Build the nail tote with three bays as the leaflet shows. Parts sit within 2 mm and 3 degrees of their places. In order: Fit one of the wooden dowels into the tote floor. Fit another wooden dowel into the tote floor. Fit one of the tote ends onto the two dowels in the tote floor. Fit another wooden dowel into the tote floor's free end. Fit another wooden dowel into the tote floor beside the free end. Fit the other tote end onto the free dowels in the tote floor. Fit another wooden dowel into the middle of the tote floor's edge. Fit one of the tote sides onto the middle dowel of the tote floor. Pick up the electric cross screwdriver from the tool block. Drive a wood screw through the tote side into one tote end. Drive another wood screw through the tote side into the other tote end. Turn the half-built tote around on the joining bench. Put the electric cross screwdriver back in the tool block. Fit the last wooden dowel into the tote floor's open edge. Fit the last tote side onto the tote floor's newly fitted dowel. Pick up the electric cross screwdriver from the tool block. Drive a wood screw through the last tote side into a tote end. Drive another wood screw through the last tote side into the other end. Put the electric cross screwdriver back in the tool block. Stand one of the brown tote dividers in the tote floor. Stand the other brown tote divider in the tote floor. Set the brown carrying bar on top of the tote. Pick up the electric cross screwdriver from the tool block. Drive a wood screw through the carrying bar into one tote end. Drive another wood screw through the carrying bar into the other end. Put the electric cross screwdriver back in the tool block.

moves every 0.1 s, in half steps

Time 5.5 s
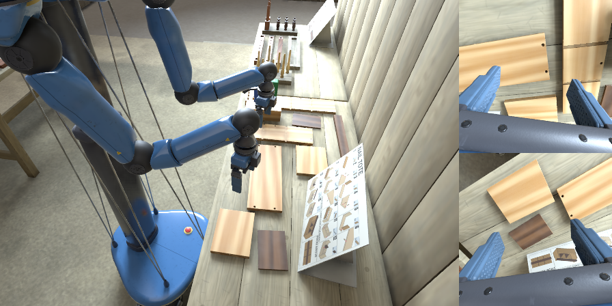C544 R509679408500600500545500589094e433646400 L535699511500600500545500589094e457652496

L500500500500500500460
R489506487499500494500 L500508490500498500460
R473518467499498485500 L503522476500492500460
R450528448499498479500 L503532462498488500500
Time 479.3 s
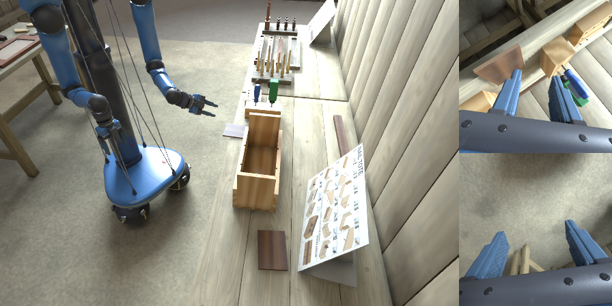C544 R369729499509599491564501576080e310689561 L481723560584549523525428565040e398691620

L512548488548526462500
L512546482546530462500
L514544478544536464500
L514544476542540468500
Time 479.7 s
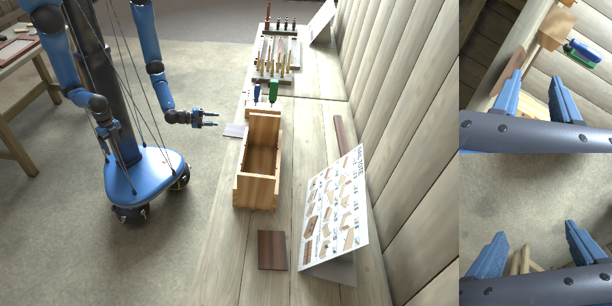C544 R369729499509599491564501576080e310689561 L484734556598516512512406531040e399691617

L514548476540544472500
L514548478538544476500
L512542486532540484500
L512532494522532490500
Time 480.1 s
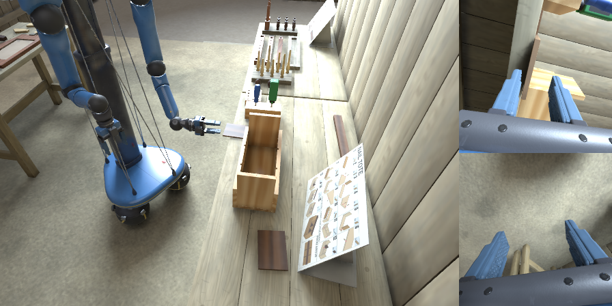C544 R369729499509599491564501576080e310689561 L487743552599501483502400503040e401691616

L506518500512518494500
hold
L500500500
hold
L504500500
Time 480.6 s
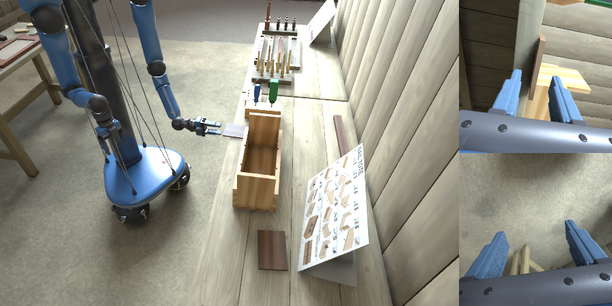C544 R369729499509599491564501576080e310689561 L487745552598500478500400500040e401691616

L528500496
L552498492500500502500
L552498490
L538500492
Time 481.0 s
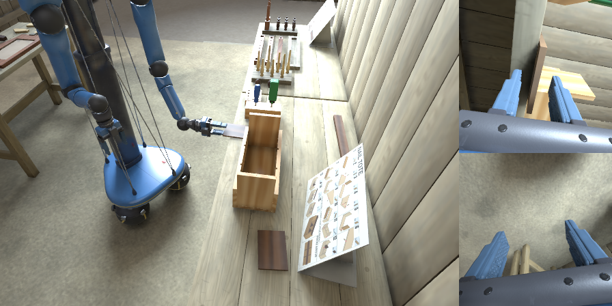C544 R369729499509599491564501576080e310689561 L496745550598500478500400500040e406690612

L518500496
hold
hold
L500498500500500500460
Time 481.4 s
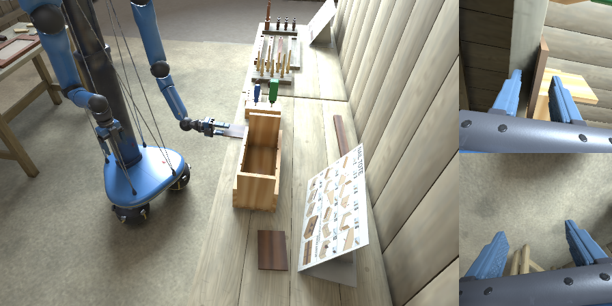C544 R369729499509599491564501576080e310689561 L498745550598501478501400500040e407689610

hold
hold
L500500500
hold
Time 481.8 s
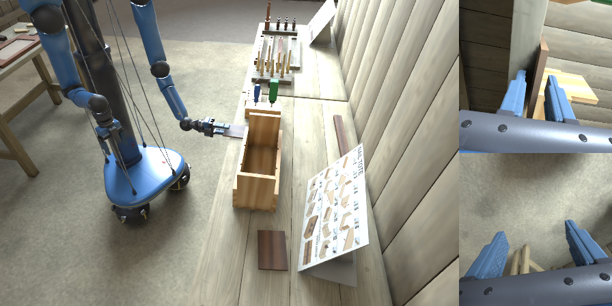C544 R369729499509599491564501576080e310689561 L498745550598501478501400500021e407689610

hold
hold
hold
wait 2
R504500502500500500460 L494472502
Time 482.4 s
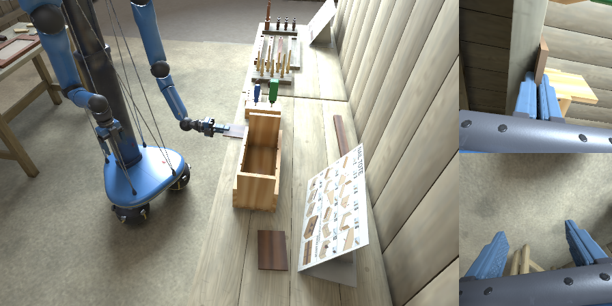C544 R369729499509599491564501576080e310689561 L498745550598500478500400500007e407689610

R512500506500500498460 L484446502498500500500
R540496510506504490460 L472436504482502496500
R572490511512510482500 L464440504466504494500
R604486511518514476462 L456446494458510498500
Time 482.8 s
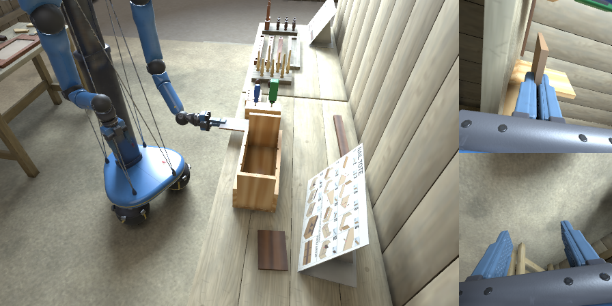C544 R378728501515599495567494574062e313690557 L492732551597497477500401513007e399691621

R624484513524514472500 L450454482456518500500
R630480513526512476500 L448474470462524502500
R630478515526510482500 L446494460470528506500
R630474515528508486500 L440504451472534510500
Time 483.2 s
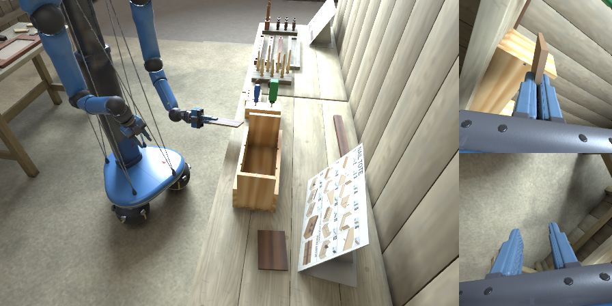C544 R405724504532594510571469564038e326692544 L481727545593492463508409540007e395692628

R624472517526506488500 L433508441470540514500
R608472517522504490500 L425510433468544522500
R592476515518504494500 L417510429466546530500
R578480513514504496500 L411508431466546536500
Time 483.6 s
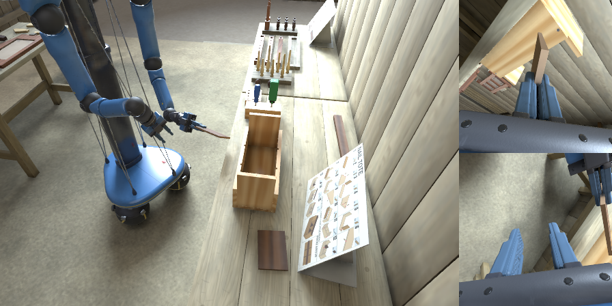C544 R430719507538589524571455555038e342690534 L465729530578494437537424554007e393692631

R564484511510504496500 L411508435470544540500
R550488510506504496500 L422508449478536536500
R536492506504502498500 L440506463486528530500
R518496504 L466504480492516516500
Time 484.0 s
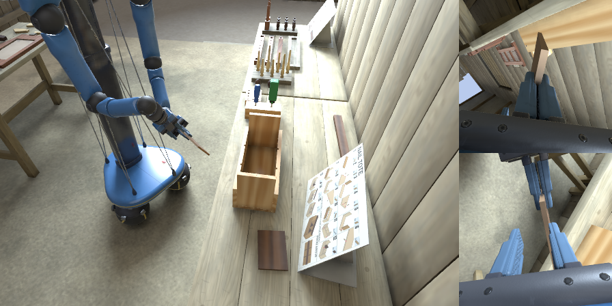C544 R441716510540587528571451550038e350687531 L448730519559500419569448550007e393692633

L488500494
hold
R498498500 L500498500500500500500
hold
